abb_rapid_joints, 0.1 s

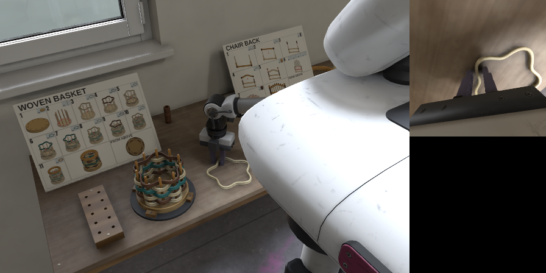R joints 54 91 -102 96 -90 78 -88, 763 -64 14, 0 0 -100, -76 -64 0, 22. Torso joints 609. Base. Camera -59 389 813, 72 -36 -59, -47 -88 -5
MoveAbsJ [54.3,91.4,-101.7,96.4,-89.9,78.4,-88.1], vmax, fine, tool0;
g_MoveTo 22.2;
Set_torso [609.0];
Set_base [0.0,0.0,0.0];

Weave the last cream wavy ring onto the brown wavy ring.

g_MoveTo 3.1;
